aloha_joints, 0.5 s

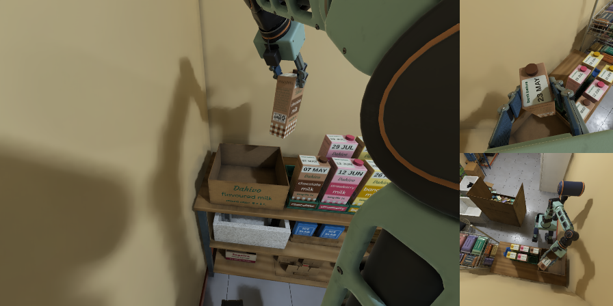R joints -23 3 -6 76 -39 73 56, 570 -14 442, 59 -45 -67, -61 -80 1, 58. Torso joints 179. Base. Head 4 35. Camera 8 140 552, 81 5 -58, 6 -100 0
[-0.397, 0.056, -0.111, 1.327, -0.675, 1.266, 0.977, 0.42, 0.179, 0.000, 0.000, 0.000, 0.063, 0.619]

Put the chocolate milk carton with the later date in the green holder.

[-0.447, 0.173, -0.239, 1.246, -0.770, 1.448, 1.245, 0.35, 0.180, 0.000, 0.000, 0.000, 0.063, 0.619]
